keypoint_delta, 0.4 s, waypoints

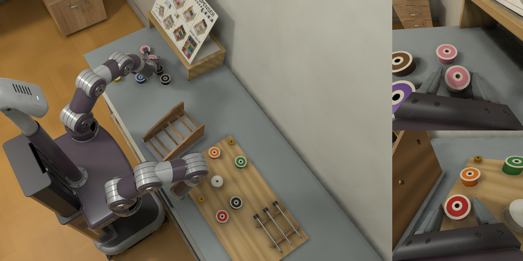R 43 1519 550, 36 57 73, 90 0 -44, 69. L -209 1521 1171, -5 58 81, 100 0 6, 69. Base. Camera 1548, 2 90 43, 100 -2 0

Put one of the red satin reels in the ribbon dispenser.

R500500500520500490478500511 L500500500499500500499500500
